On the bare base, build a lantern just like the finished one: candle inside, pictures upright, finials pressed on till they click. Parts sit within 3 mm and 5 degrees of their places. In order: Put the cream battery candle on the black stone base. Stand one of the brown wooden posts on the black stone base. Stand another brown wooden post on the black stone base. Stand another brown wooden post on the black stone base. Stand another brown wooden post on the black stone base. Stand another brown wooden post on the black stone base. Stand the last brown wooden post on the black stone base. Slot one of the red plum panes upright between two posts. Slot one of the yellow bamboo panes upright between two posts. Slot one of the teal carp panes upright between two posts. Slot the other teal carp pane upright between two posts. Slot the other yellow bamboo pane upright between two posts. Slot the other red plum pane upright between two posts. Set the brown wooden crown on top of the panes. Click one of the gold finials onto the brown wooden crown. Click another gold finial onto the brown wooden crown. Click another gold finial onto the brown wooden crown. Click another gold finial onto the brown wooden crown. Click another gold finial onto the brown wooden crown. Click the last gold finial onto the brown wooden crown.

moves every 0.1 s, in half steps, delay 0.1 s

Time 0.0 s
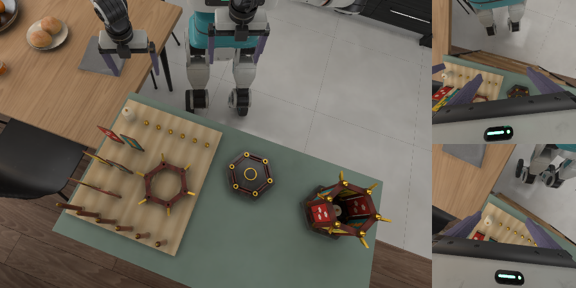C570 R439688377500600500600500507128e392618436 L521662374500600500600500507128e591614392

hold
R500494500 L500494500
R500480500e500482500 L500480500e500482500
R500464500e500464500 L500464500e500464500
R500454500e500456500 L500454500e500456500
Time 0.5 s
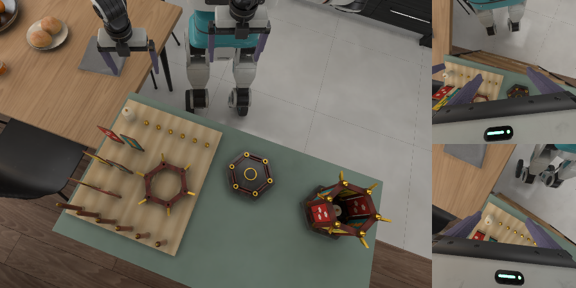C570 R439686377500600500600500507128e392616436 L521660374500600500600500507128e591612392

R500454500e500456500 L500454500e499456502
R500460500e500458500 L500460500e500458500
R500472500e498464499 L500472500e501466498
hold
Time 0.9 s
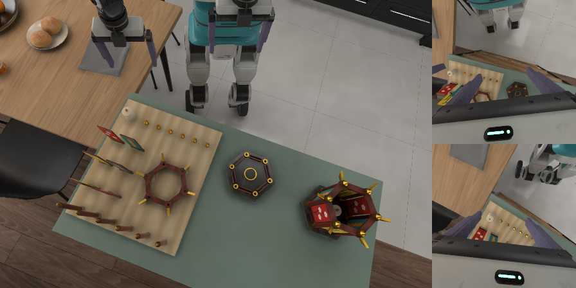C570 R439676377500600500600500507128e392606436 L521650374500600500600500507128e591602392

hold
hold
hold
hold
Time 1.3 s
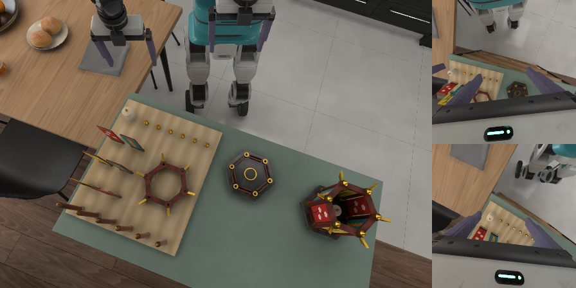C570 R439675377500600500600500507128e392604436 L521649374500600500600500507128e591601392

B500500501
B502500509
B505500522
B508500537
R503500497 L504500498 B510501550
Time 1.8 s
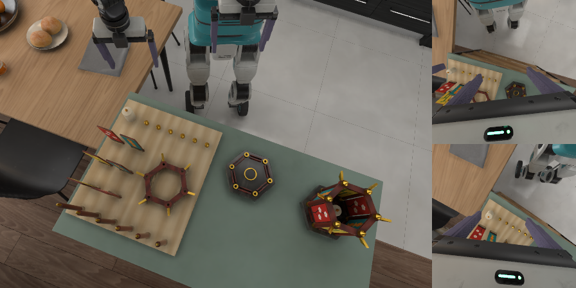C570 R442675374500600500600500510128e393604431 L523649374500600500600500510128e593600393

B512501560
B514501567
R501500498 B514501570
R501500498 B514501570
